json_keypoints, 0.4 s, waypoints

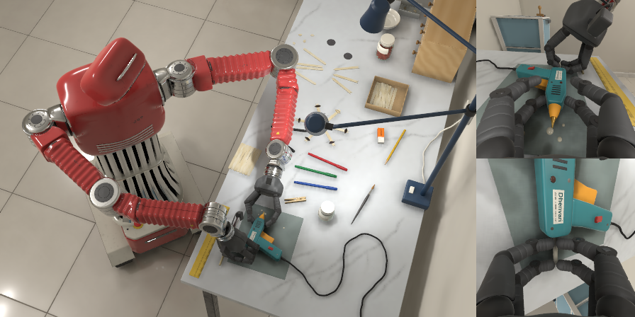R 713 203 13, 31 30 -90, 64 63 43, 1, tips 18 -9 131, 18 9 131, -18 9 130, -18 -9 131. L 628 289 34, 72 -64 -27, -66 -75 0, 44, tips 18 30 147, 18 -30 147, -18 -21 146, -18 22 146. Camera 1314 -70 1767, -46 20 -86, 41 91 -1
{"right": {"points": [676.0, 166.3, 120.8, 706.2, 196.3, 8.1, 719.7, 209.6, 17.2], "thumb": [18.4, -8.5, 130.8], "index": [18.4, 8.5, 130.9], "middle": [-18.4, 8.6, 130.4], "ring": [-18.4, -9.1, 130.8]}, "left": {"points": [541.1, 365.2, 67.1, 606.7, 264.9, 34.5, 648.9, 313.1, 34.3], "thumb": [18.4, 30.0, 146.9], "index": [18.4, -30.1, 146.7], "middle": [-18.4, -21.1, 146.2], "ring": [-18.4, 21.6, 145.8]}}

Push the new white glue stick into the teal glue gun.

{"right": {"points": [675.7, 166.7, 120.4, 706.4, 196.8, 7.9, 719.2, 209.5, 16.5], "thumb": [18.4, 9.9, 115.6], "index": [18.4, -19.8, 106.8], "middle": [-18.4, -18.5, 108.4], "ring": [-18.4, 19.9, 102.9]}, "left": {"points": [541.7, 364.5, 66.8, 598.3, 253.6, 34.6, 659.2, 323.4, 34.3], "thumb": [18.4, 48.2, 150.0], "index": [18.4, -49.3, 149.8], "middle": [-18.4, -33.2, 149.8], "ring": [-18.4, 33.1, 149.8]}}
